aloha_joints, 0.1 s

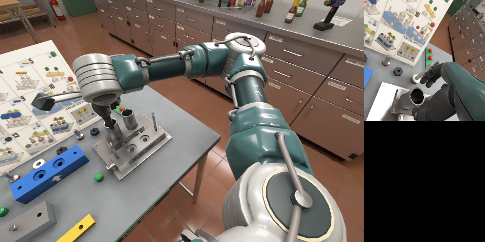R joints 93 56 -86 126 58 -90 85, 502 -154 973, 1 3 -100, 96 -28 0, 49, tips 15 15 124, 24 79 125, 6 79 125, -10 41 64, -22 40 58. Torso joints 628. Base. Head -47 49. Camera 107 -61 1347, 45 -48 -75, -73 -69 0
[1.624, 0.973, -1.494, 2.197, 1.018, -1.577, 1.490, 0.51, 0.015, 0.015, 0.124, 0.024, 0.079, 0.125, 0.006, 0.079, 0.125, -0.010, 0.041, 0.064, -0.022, 0.040, 0.058, 0.628, 0.000, 0.000, 0.000, -0.815, 0.847]

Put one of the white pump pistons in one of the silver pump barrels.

[1.691, 0.953, -1.434, 2.125, 1.113, -1.620, 1.406, 0.36, 0.015, 0.022, 0.124, 0.024, 0.073, 0.125, 0.006, 0.073, 0.125, -0.010, 0.040, 0.066, -0.021, 0.039, 0.059, 0.628, 0.000, 0.000, 0.000, -0.815, 0.847]
